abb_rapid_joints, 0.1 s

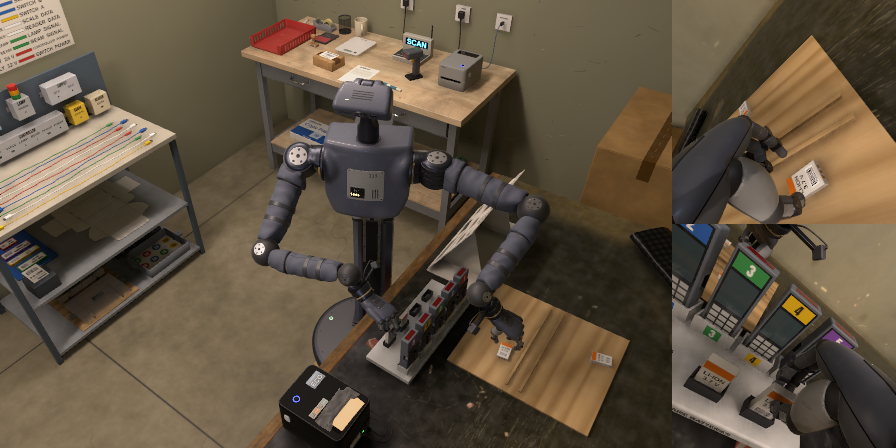R joints 50 17 -75 101 37 -49 20, 475 125 936, 13 20 -97, 48 84 24, 7, tips 15 36 124, 24 57 125, 7 59 124, -10 43 55, -22 42 50. L joints 83 68 -110 101 49 -87 112, 466 483 920, -16 6 -99, -31 -95 0, 29, tips 15 -16 124, 15 -77 125, 6 -43 74, -10 -40 66, -22 -39 60. Torso joints 772. Base. Camera 1592 205 2362, -74 -16 -66, -17 98 -4
T_ROB_R: MoveAbsJ [50.5,17.4,-74.7,100.7,36.9,-49.1,20.5], vmax, fine, tool0;
T_ROB_R: g_MoveTo 7.4;
T_ROB_R: Set_thumb [14.9,35.6,124.1];
T_ROB_R: Set_index [23.7,57.4,124.7];
T_ROB_R: Set_middle [6.8,58.5,124.1];
T_ROB_R: Set_ring [-10.1,43.3,55.5];
T_ROB_R: Set_little [-22.1,42.1,50.4];
T_ROB_L: MoveAbsJ [83.1,67.8,-109.6,100.9,49.3,-87.0,112.0], vmax, fine, tool0;
T_ROB_L: g_MoveTo 28.8;
T_ROB_L: Set_thumb [15.4,-16.2,124.1];
T_ROB_L: Set_index [15.5,-77.0,125.3];
T_ROB_L: Set_middle [5.8,-43.1,73.8];
T_ROB_L: Set_ring [-10.1,-40.2,65.7];
T_ROB_L: Set_little [-21.5,-38.6,59.7];
Set_torso [771.7];
Set_base [0.0,0.0,0.0];

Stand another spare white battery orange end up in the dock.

T_ROB_R: MoveAbsJ [50.2,17.5,-74.8,100.5,36.8,-48.7,20.3], vmax, fine, tool0;
T_ROB_R: g_MoveTo 0.0;
T_ROB_R: Set_thumb [16.8,50.5,118.7];
T_ROB_R: Set_index [22.3,51.0,122.6];
T_ROB_R: Set_middle [6.0,53.5,122.1];
T_ROB_R: Set_ring [-10.2,43.5,55.4];
T_ROB_R: Set_little [-21.4,41.2,50.9];
T_ROB_L: MoveAbsJ [82.8,67.6,-109.7,100.6,49.2,-86.7,112.2], vmax, fine, tool0;
T_ROB_L: g_MoveTo 29.4;
T_ROB_L: Set_thumb [15.4,-16.1,124.2];
T_ROB_L: Set_middle [5.8,-43.8,73.2];
T_ROB_L: Set_ring [-10.1,-40.1,65.3];
T_ROB_L: Set_little [-21.3,-38.6,59.8];
